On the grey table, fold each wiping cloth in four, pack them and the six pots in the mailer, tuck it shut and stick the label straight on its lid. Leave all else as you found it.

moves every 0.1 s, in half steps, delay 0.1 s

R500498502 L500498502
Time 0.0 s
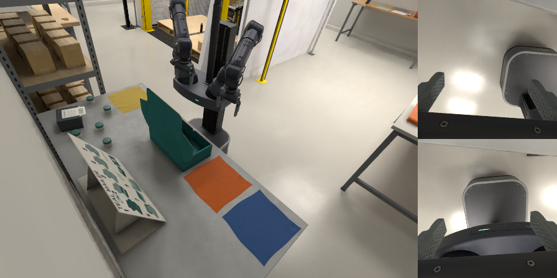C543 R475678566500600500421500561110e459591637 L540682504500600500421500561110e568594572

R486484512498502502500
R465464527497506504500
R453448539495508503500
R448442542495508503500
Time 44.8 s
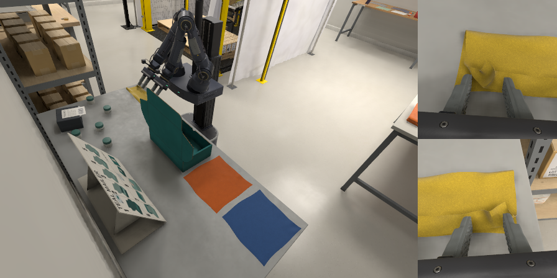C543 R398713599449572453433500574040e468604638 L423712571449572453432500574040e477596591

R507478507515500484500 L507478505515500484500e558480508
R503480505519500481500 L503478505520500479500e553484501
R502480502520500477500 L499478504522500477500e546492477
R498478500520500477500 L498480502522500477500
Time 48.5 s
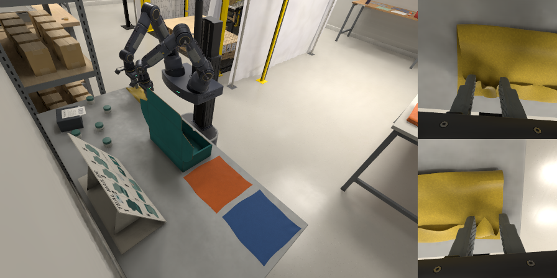C543 R388716599510599509433500574030e417603638 L418715566510599509433500574030e473607566

L502498500500500500490
L502500500500500500490
R500500502
hold
L500498502500500500494
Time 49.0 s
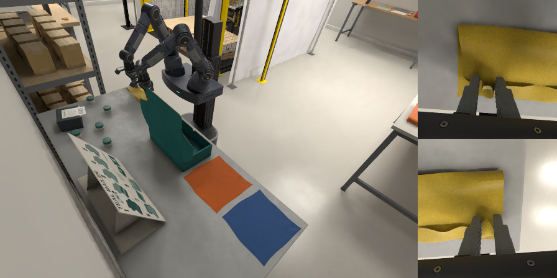C543 R388716599510599509433500574015e417603638 L418715566510599510433500574020e473607566

hold
hold
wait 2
R502498500500500500493 L502498500500500500493
R502498500500500500493 L502498500500500500493
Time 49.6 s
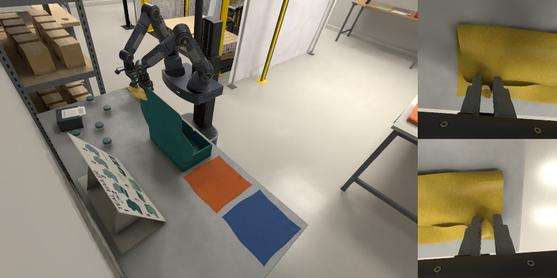C543 R388716599510599509433500574015e417603638 L418715566510599510433500574014e473607566

R502498502500500500493
hold
hold
R502500500500500500494
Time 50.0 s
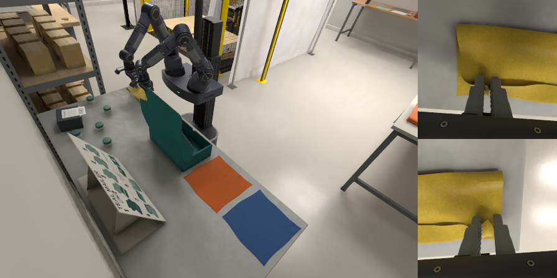C543 R388716599510599509433500574012e417603638 L418715566510599510433500574008e473607566

hold
R502498500500500500495
R500498502
hold
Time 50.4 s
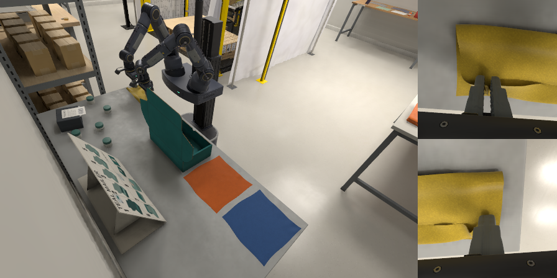C543 R389716599510599510433500574000e417603638 L418715566510599510433500574008e473607566

hold
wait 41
R502486500500500500526
R502474500
R504472501
